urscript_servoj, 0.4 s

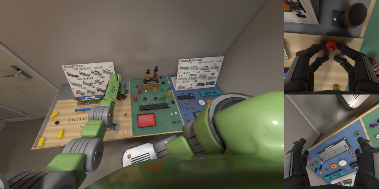R joints 85 -28 82 63 111 158 -21, 112 -566 178, 0 0 -100, 68 73 0, 126, tips 18 -74 147, 18 74 147, -18 74 147, -18 -74 147. L joints -18 31 26 28 148 102 -111, 604 27 24, 0 0 -100, -13 -99 0, 24, tips 19 19 147, 18 -21 147, -18 -15 146, -18 14 145. Torso joints 778. Base. Camera 100 -22 792, 52 -16 -84, -29 -96 0
servoj([1.4901, -0.4830, 1.4240, 1.0940, 1.9401, 2.7611, -0.3702]) # right
rq_move(0) # right
set_thumb([0.018, -0.074, 0.147]) # right
set_index([0.018, 0.074, 0.147]) # right
set_middle([-0.018, 0.074, 0.147]) # right
set_ring([-0.018, -0.074, 0.147]) # right
servoj([-0.3110, 0.5492, 0.4486, 0.4828, 2.5910, 1.7850, -1.9445]) # left
rq_move(206) # left
set_thumb([0.019, 0.019, 0.147]) # left
set_index([0.018, -0.021, 0.147]) # left
set_middle([-0.018, -0.015, 0.146]) # left
set_ring([-0.018, 0.014, 0.145]) # left
set_torso([0.778])
set_base([0.000, 0.000, 0.0000])

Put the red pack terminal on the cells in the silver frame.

servoj([-0.3061, 0.5152, 0.4896, 0.5038, 2.5720, 1.8247, -1.9285]) # left
rq_move(236) # left
set_thumb([0.019, 0.015, 0.146]) # left
set_index([0.018, -0.016, 0.145]) # left
set_middle([-0.018, -0.013, 0.145]) # left
set_ring([-0.018, 0.012, 0.145]) # left
